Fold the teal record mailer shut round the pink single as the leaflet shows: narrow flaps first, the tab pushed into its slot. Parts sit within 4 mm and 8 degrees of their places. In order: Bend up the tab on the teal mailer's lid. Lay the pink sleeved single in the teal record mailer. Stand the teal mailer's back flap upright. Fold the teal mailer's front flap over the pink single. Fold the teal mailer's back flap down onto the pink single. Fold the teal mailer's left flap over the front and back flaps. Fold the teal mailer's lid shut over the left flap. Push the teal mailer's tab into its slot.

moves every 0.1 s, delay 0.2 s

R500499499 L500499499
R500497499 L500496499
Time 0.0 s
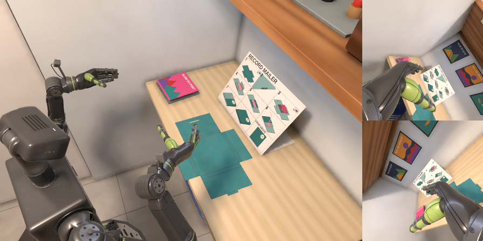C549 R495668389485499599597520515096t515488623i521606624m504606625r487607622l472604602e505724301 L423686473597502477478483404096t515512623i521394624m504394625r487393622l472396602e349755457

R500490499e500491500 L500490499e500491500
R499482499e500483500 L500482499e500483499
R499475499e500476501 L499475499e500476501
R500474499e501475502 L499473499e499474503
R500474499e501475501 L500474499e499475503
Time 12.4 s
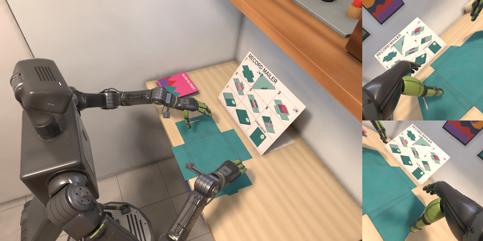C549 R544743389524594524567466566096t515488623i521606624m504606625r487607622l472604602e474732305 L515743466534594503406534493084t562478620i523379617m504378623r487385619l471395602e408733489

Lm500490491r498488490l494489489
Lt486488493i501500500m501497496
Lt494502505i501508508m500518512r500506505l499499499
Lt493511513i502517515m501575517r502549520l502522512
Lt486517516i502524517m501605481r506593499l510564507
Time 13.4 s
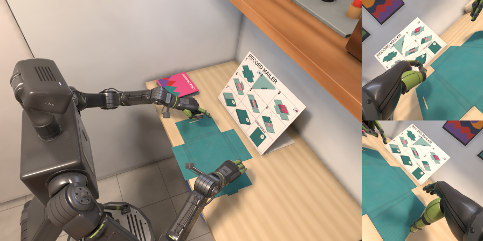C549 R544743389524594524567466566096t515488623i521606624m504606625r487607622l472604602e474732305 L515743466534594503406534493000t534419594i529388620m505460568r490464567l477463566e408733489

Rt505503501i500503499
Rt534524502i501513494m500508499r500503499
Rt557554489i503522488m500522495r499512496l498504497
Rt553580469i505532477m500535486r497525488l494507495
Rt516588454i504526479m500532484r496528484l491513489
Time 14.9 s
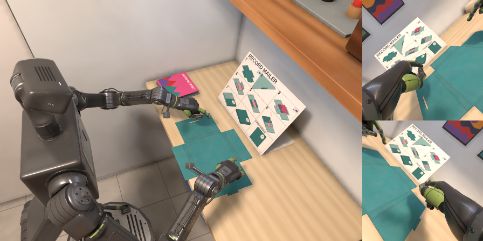C549 R544743389524594524567466566000t538584594i529615619m505540581r490538585l473542586e474732305 L515743466534594503406534493000t533422594i528390621m505460564r490463559l478463554e408733489

Rt500498501m500501495r500501494l501500494
R496509500t500498501l501500497 L497509502
R492528500t500498500r500501497 L494528507500499500500
R489540500t500499500 L492540510
R490538500500500499500 L492539509500499500500
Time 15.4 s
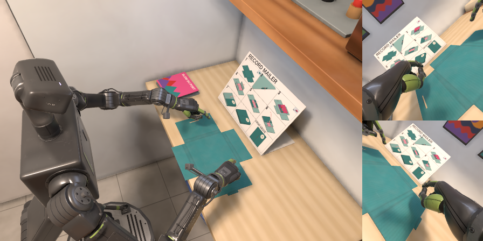C549 R543746389524594524567466566000t533579595i529610621m505540564r490537559l478537555e473733305 L514746467534594503406534493000t533422594i528390621m505460564r490463559l478463554e408734489

R494531500 L494532506
R497524500 L497525502
R499518500 L499518499
R499513500 L500513499
R499508499 L499508500
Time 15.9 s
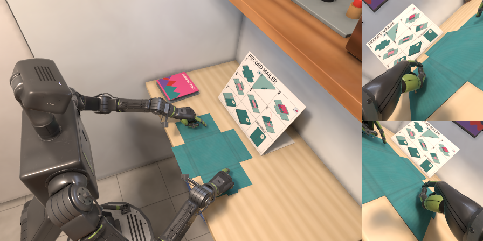C549 R541764389525594524567466566000t533578595i529610621m505540564r490537559l478537554e465740304 L512764471534594503406534492000t533422594i528390621m505460564r490463559l478463554e399739486

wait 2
R499499500
hold
R499500500 L500500499
R499503500 L499503499
L499504499
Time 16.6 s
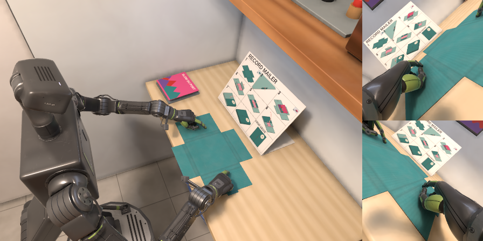C549 R540767389525594524567466566000t533578595i529610621m505540564r490537559l478537554e464741304 L512767471534594503406534492000t533422594i529390621m505460564r490463559l478463554e399740486

R499502499i500499501 Li501502501
Ri500498501
Li501504501
Ri500496502
R500502500 Li500504501
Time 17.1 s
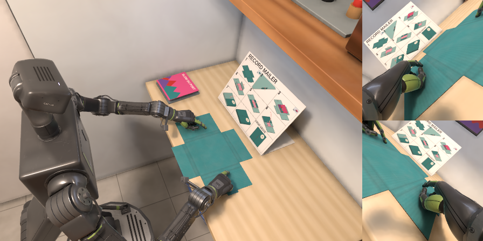C549 R540767389525594524567465566000t533578595i529612621m505540564r490537559l478537554e464741304 L512767471535594503407535492000t533422594i529388621m505460564r490463559l478463554e399741485

R499503500i500496502 Li500504502
R497504499i500497501 L499503499
R493504498499502501500i499496501 Li500505502
R488504497499504501500 L499504500500501501500
R482503496499505501500i500494502 L497504500500503501500i500506502
R476503494499506501500t499500500i500492503 L495504499500506502500
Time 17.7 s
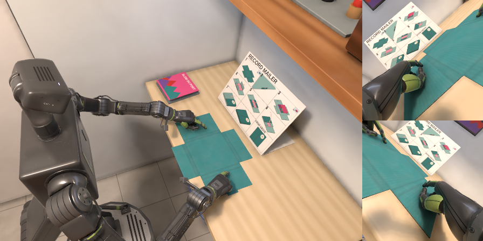C549 R539768389526593524568464564000t533578594i529614620m505540564r490537559l478537554e463742304 L512767471535594503407535492000t533422594i529389621m505460564r490463559l478463554e399741485

R471502492499507501500i500491503 L493503498500508502500
R469502491499508501500 L493502498500509502500i500508503
R468502491498508501500i501490504 L493502498501509502500
R468502492498509501500 L493503497501509501500i500509503
R468503493499509501500i500490504 L493503497500510501500
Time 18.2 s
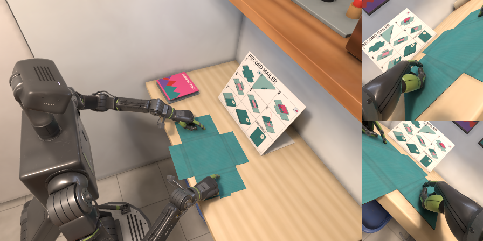C549 R526768386529593522576464555000t532578594i529613620m505540564r490537559l478537554e451748302 L510768470535594499407535503000t533422594i529388620m505460564r490463559l478463554e397737490

R469503493499508501500 L493503497500510502500
R470503494498508501500 L493503496500509502500i501509503
R471503494498508502500i500490503 L493503495500509502500
R472503495499507502500 L494503496500509502500
R478503495499506501500i499489503 L495503496501508502500
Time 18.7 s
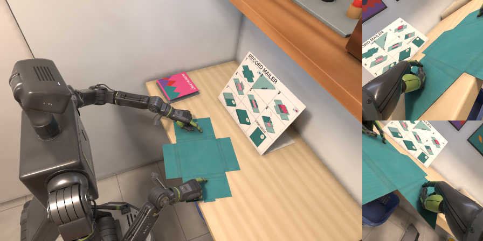C549 R511768383532593517583464542000t532578594i529612621m505540564r490537559l478537554e435754304 L507768469535593493408536518000t533422594i529389621m505460564r490463559l478463554e395731496

R488503497i499489503
Ri499489503 Li500508503
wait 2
R498504499i499490503
R496504499499501502500 L499505500501501502500
R491504500499503502500 L499505501501503502500
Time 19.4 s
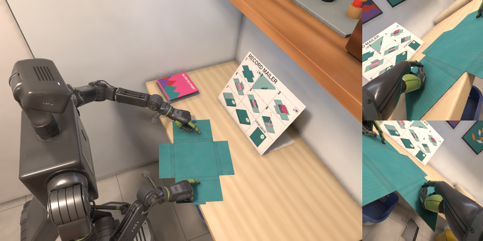C549 R504768382534593515586463537000t532578594i529610621m505540564r490537559l478537554e426756306 L506767468534593490410536526000t533422594i529390622m505460564r490463559l478463554e395727498

R487504501498504502500i499490504 L499505501501505502500
R489504501498503502500 L499504501
Li499508503
hold
Ri500489504 Li499508502
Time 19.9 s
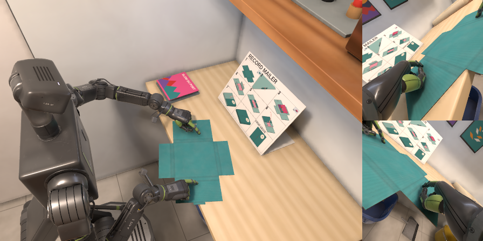C549 R500768382534593513587464532000t532578594i528611621m505540564r490537559l478537554e422758308 L506768468534593489411536530000t533422594i529390622m505460564r490463559l478463554e396725500

R497504500 L499505499501501502500i499507502
R492504501499502502500i500489503 L499505501501503502500
R488504503499503502500 L500504502501504502500
R490504502499502502500i501489503 L500504502501503502500
Ri501487504
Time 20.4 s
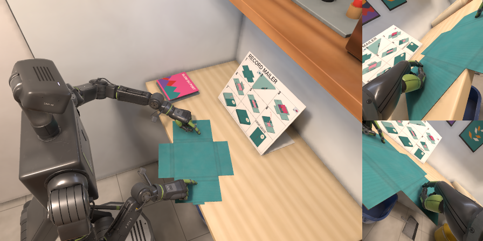C549 R498768383534593512588464530000t532578594i528612621m505540564r490537559l478537554e420758309 L506768469534593488412536532000t533422594i529390621m505460564r490463559l478463554e396725500

Ri500487504
Li499508502
R499504500i500486504
R500501501 L501501499
R502497501 L502496498
R501492501i500488503 L502490499i499508503
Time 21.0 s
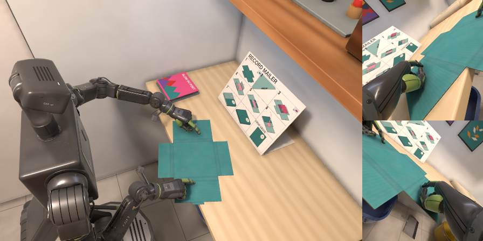C549 R497768383534593512589464529000t532578594i529611621m505540564r490537559l478537554e418758311 L506768469534593487413536534000t533422594i529390621m505460564r490463559l478463554e397724500

R501487499 L501484496i500504502
R505478494500499499500i499493501 L500481482500502500500i500499500
R512471488501497496500i500506499 L500483465500504500500i501494498
R522475477503495493500i500510497e521490470 L501489452500505500500i501493498
R531483469505493491500i500511497 L501495447500506500500
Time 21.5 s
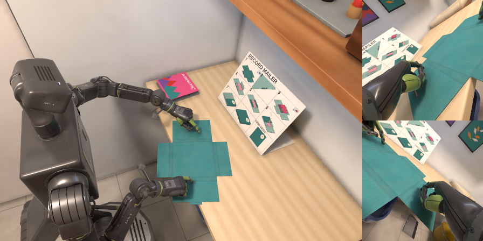C549 R499762383534593511589464530000t532578594i529597625m505540564r490537559l478537554e422759313 L507762466532594487413534535000t533422594i528397624m505460564r490463559l478463554e398723501

R536487465505492490500i500507498 L501498445500506500500
R533488467505493490500 L500498445500506500500
R520491480503496493500 L500497445500506500500
R506496493 L500497447500506500500
L500497447500506500500
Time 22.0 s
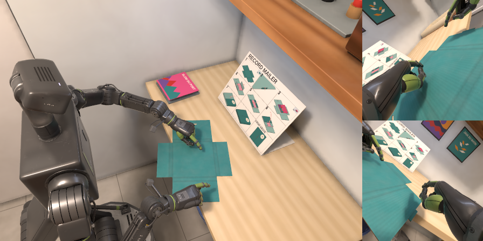C549 R515752368546586522578449537000t532578594i529610621m505540564r490537559l478537554e430749291 L507760439530594484417534544000t533422594i529390622m505460564r490463559l478463554e406730493

R499499501500500500500 L500497451500505500500e521509478
R499499500 L499498468500503500500
L499499489
hold
hold
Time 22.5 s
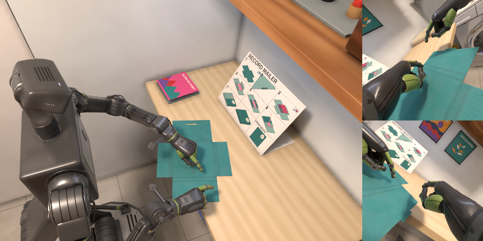C549 R517751367548585523576447538000t532578594i529610621m505540564r490537559l478537554e431748289 L507759413528594482421534551000t533422594i529390622m505460564r490463559l478463554e417736482

hold
hold
R499499501
R498499501
hold
hold
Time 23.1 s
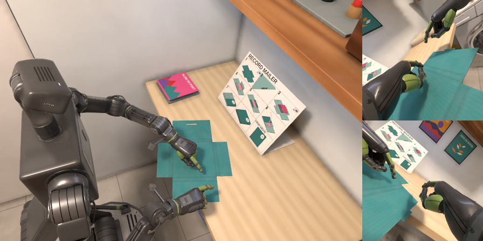C549 R517751367548585523576447538000t532578594i529610621m505540564r490537559l478537554e431748289 L507759413528594482421534551000t533422594i529390622m505460564r490463559l478463554e417736482

hold
Rt500498503i499500500
Rt499484516i496499501m500500502
Rt494453531i491498502m501501505r500501501l500500501
Rt488426528i491496502m501502507r500501503l501500501
Rt486431514i491496501m501501506r500502506l501501504
Rt488451499m500502505
Rt493476495m500502504
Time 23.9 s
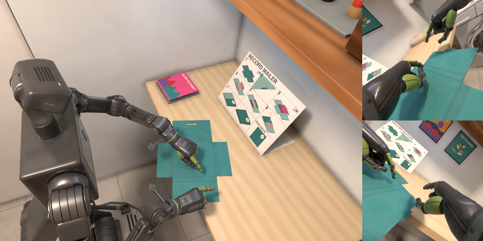C549 R516751367548585523576447538023t527538624i521609623m506541568r490538560l478537555e430748289 L507759413528594482421534551000t533422594i529390622m505460564r490463559l478463554e417736482

hold
Rr500501501l500501501
hold
hold
hold
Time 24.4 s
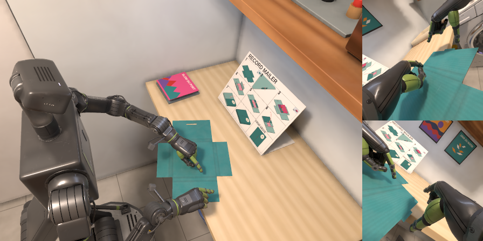C549 R516751367548585523576447538070t515488623i516602625m506544574r490540565l479539559e430748289 L507759413528594482421534551000t533422594i529390622m505460564r490463559l478463554e417736482

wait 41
R499503500t500515501i500490500 L500501489500504499500
R498507500t500517499i500488500 L501503478499508499500
R497509499t500515497 L502504473499509500500
R498508499t500510492i500490488 L502505474500509500500
R498507499t500505494i500495492 L501506477500508500500
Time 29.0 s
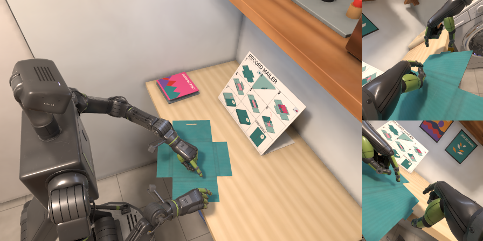C549 R516754367547585523576447538050t515502623i516591625m506544574r490540566l478539559e429748289 L508760407527594479425535557000t533422594i529390622m505460564r490463559l478463554e419736480

R498508500500501500500t500503494i500496492 L501507481500507500500
R497508500t500503498i500499501 L500510488
R497508500t500509497i500492500m500500498r500500498l500500499 L499511495
R498508500t500503499i500498500m499500500r500500501l501500500 L498511499
R498508500t500506499i500494498m500500498r500500499l501500499 L499509500
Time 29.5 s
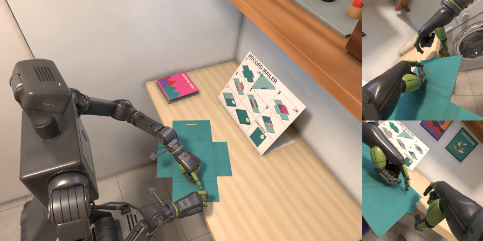C549 R515758366548585523576447537038t515511615i515583617m506544574r490540566l478539559e426749290 L509765397524594477432534565000t533422594i529390622m505460564r490463559l478463554e425736475

R498508500t500508498i501492497m500500497r500500497l501500497 L499507500
R498507500500501499500t500510498i501490497r500500497l501500497 L499507500500501500500i499500500
R498504500t501506498i501495498m500500497r500500497
R499501500500500500500t500490500i499510499m500500504r500500502l500500502
Rm500500504l500500502 L499504501i500503501
